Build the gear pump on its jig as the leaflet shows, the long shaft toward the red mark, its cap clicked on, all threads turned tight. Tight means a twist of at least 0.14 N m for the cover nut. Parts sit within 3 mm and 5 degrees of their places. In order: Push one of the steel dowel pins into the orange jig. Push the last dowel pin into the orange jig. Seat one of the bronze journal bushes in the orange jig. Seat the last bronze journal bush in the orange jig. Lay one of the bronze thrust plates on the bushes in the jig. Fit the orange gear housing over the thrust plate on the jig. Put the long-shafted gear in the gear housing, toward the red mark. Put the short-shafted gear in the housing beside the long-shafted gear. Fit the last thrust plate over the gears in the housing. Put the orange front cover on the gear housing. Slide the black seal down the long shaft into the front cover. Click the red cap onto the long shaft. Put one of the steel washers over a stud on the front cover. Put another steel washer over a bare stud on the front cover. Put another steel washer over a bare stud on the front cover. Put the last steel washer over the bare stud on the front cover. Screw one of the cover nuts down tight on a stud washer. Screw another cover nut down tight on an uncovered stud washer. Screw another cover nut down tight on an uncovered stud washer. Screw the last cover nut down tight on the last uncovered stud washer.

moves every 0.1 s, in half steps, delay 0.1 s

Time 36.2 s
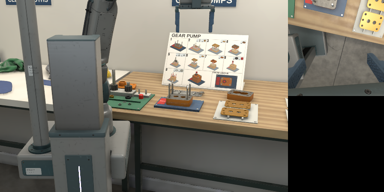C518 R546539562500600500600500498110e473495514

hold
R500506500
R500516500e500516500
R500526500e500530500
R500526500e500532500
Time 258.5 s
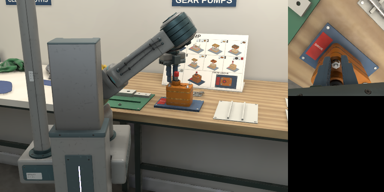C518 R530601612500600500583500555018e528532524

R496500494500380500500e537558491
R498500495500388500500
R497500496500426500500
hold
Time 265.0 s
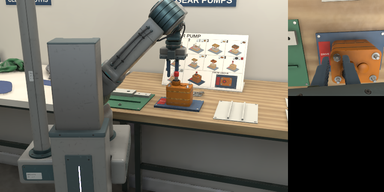C518 R531594612500600500596500473023e519522526

R444494487500470500500
R421510481499458502500e498502477
R402520478499448502500e504508478
R388530474500440500500e508512479
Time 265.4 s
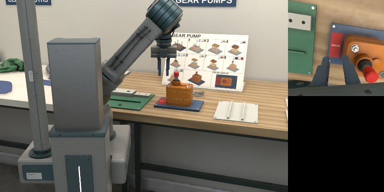C518 R518593609500600500600500496023e516520522

R381536471500436500500e510512487
R378542472500434500500e516514499
R381548471499434502500e518516513
R387552473499438502500e520514527
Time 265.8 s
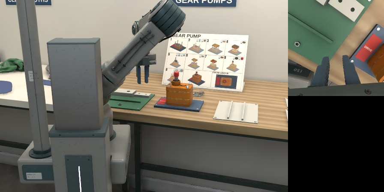C518 R495601603501600500592499540023e518522520

R396556476499444502500e519512540
R416556481499456502500e516508545
R437554484499468502500e510506544
R462544491501480503500
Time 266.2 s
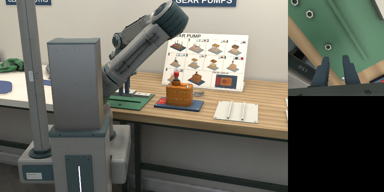C518 R476612597500600499572500570023e521524527

R482534496502490501500
R494518499500496500500
hold
hold
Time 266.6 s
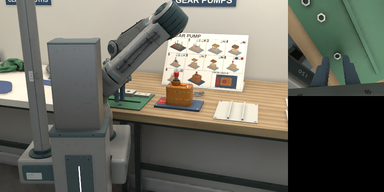C518 R472618596500600500566500575023e522525533

hold
R501512503500502500500
R503522504
R503526504500502500500
R502520501
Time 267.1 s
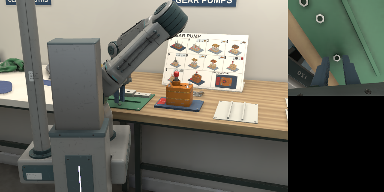C518 R472620597500600499567501574023e522524534

R500512500
hold
R500502500
hold
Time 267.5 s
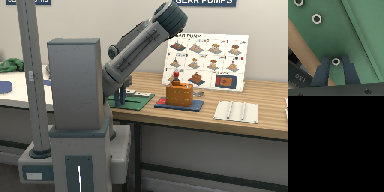C518 R472623597500600500568500574023e522525536

hold
R500500500500500500477
hold
hold
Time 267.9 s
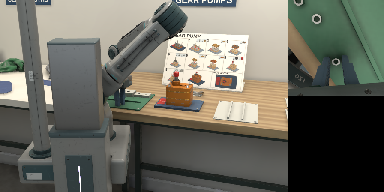C518 R472623597500600500567500574012e522525536

hold
R500490500
R503474499e504504482
R512454499500496500500
R526440497500490500500
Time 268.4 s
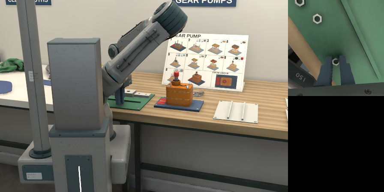C518 R472621597500600500567500574012e522525534

R546428495500484500500
R568422492499478502500e522536429
R587422490499472502500e529548429
R600426489500466500500e527550438
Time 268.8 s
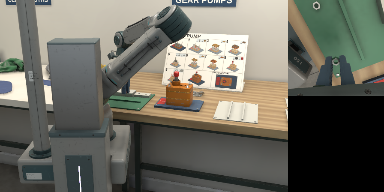C518 R481607596500600500560500580012e525529522

R607434488501464498500e522548448
R612442488499462497500e521548459
R616450488498460499500e521548470
R620458488500458500500e510532474
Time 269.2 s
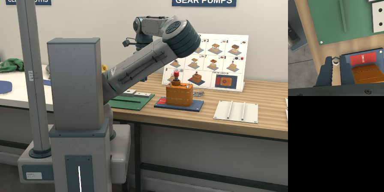C518 R502593594499600500539500592012e530539511

R623468487500458500500e500514476
R625478488501458498500e490496480
R618494489501460498500e494498489
R606512490499464497500e494496493
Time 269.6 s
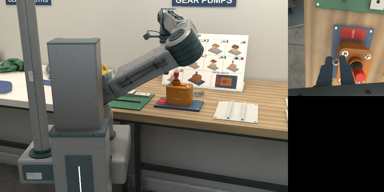C518 R526586592498600500511500599012e531543506

R586532492499472497500e504508495
R561546493499480497500
R537548497501488498500
R518542500
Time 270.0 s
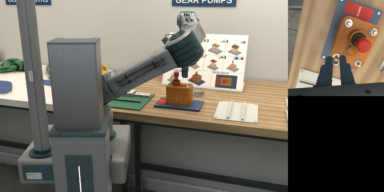C518 R543591591499600499490501600012e532545505

R504526500
R500512500
hold
R500500500
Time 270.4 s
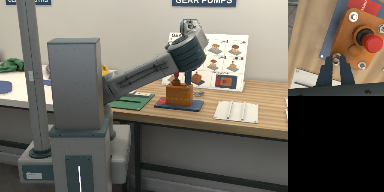C518 R546597591500600500488500599012e533548504

R500500500500498500500
hold
hold
R502504501
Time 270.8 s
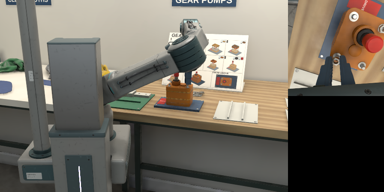C518 R546597591500600500487500599012e533548504

R501508503
R501510503
R502510501
R500512500
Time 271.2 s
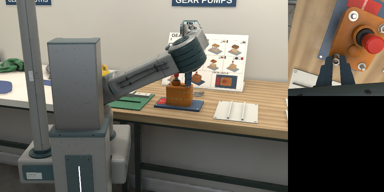C518 R546599591500600500487500599012e533549504

R500512500
hold
hold
R500504500500546500500
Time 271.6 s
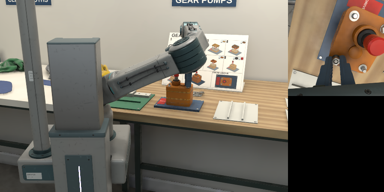C518 R546600591500600500487500599012e534549504

R501504498500594500500e480464500
R501502498500620500500
R500502500498620499500
R500502500498620499500e467446509
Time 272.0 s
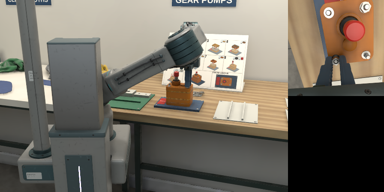C518 R546600591499600500546500589012e530543504

R500502500498620499500
R500502500500620500500
R500502500500620500500e461446517
R500502500498620499500
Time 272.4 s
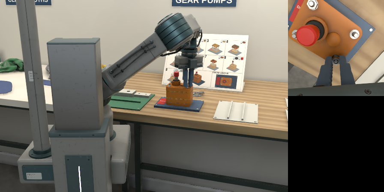C518 R546600591499600500597501525012e523532506

R502502501498620499500
R502502501498620499500
R501502503498620499500e459452531
R501500503498618499500
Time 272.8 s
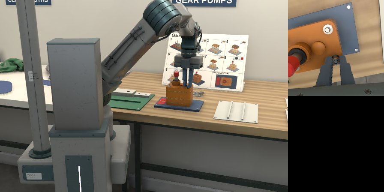C518 R545600591499600500584500445012e514521511

R501500503500618500500
R503500504500620500500
R503500504498620499500
R503500504499620497500
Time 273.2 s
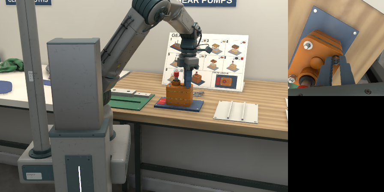C518 R545600591499600500516500401012e506512518

R504500502499618497500
R504500502501618498500
R504500502501618498500
R504498502499620497500
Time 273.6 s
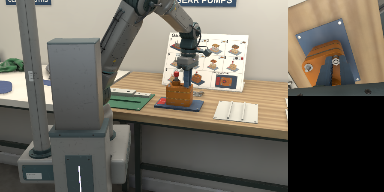C518 R545600591499600500438499422012e498506526

R504498502498620499500
R504498502500620500500e487492518
R504498502500618500500
R504498502500618500500
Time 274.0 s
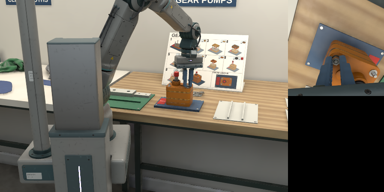C518 R545600591499600500400499494012e493504532

R504498502499612497500
R504498502499574497500
hold
R504498502500504500500
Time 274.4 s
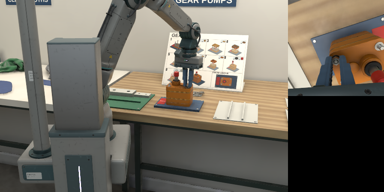C518 R546601591499600500416500554012e491502535

hold
hold
R500500500500500500500
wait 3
R502500501501450498510
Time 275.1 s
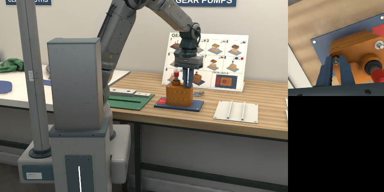C518 R546601591499600500416499555012e491502535

R502498501501402498508
R502498501500376500500
R500500500500374500500
R498500499500374500500e525514470
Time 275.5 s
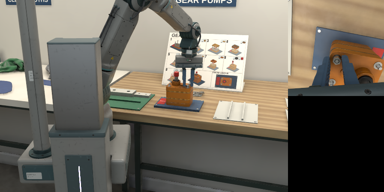C518 R546600591500600500400500494020e493504532

R498500499500374500500
R500500500500374500500
R500502500499376502500
R501500498499376502500
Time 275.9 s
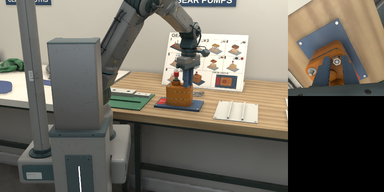C518 R546600591500600500441500419020e499507525

R498500499500376500500
R501500498500376500500
R500502500500374500500
R500502500499374502500
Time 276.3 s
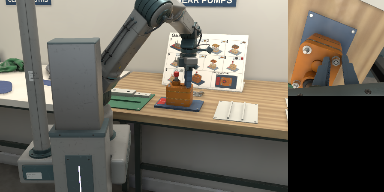C518 R546600591500600500524500403020e508514516

R500500500500376500500
R500500500502376501500
R500500500502376501500
R500502500500374500500e547560476
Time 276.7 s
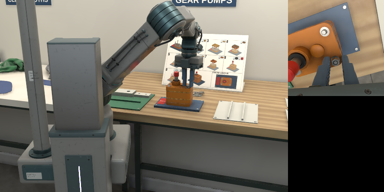C518 R546600591500600500590500456020e517524510

R500500500500374500500
R499502502500374500500
R499500502500376500500e538558489
R497500501500376500500
